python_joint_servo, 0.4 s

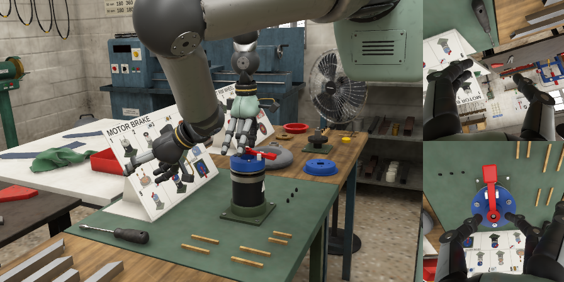R joints 103 6 -118 113 -61 1 104, 391 1 209, 0 0 -100, 0 100 0, 41, tips 0 -30 145, 23 102 129, 0 28 147, -23 101 130. L joints 82 61 -128 123 6 -61 -8, 554 264 202, 78 4 -62, 19 93 30, 77, tips 0 46 145, 23 -44 147, 0 -49 147, -23 -78 145. Torso joints 903. Base. Camera -50 987 543, 47 -84 -28, -88 -48 -5
right.servo_j([1.789, 0.107, -2.067, 1.981, -1.057, 0.018, 1.822])
right.gripper.move(0.041)
right.move_thumb(0.000, -0.030, 0.145)
right.move_index(0.023, 0.102, 0.129)
right.move_middle(0.000, 0.028, 0.147)
right.move_ring(-0.023, 0.101, 0.130)
left.servo_j([1.439, 1.058, -2.242, 2.155, 0.112, -1.062, -0.148])
left.gripper.move(0.077)
left.move_thumb(0.000, 0.046, 0.145)
left.move_index(0.023, -0.044, 0.147)
left.move_middle(0.000, -0.049, 0.147)
left.move_ring(-0.023, -0.078, 0.145)
torso.move(0.903)
base.move(0.000, 0.000, 0.000)

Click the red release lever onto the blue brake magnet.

right.servo_j([1.782, 0.104, -2.071, 1.976, -1.054, 0.011, 1.820])
right.gripper.move(0.040)
right.move_thumb(0.000, -0.029, 0.145)
right.move_index(0.023, 0.102, 0.130)
right.move_middle(0.000, 0.027, 0.147)
right.move_ring(-0.023, 0.103, 0.129)
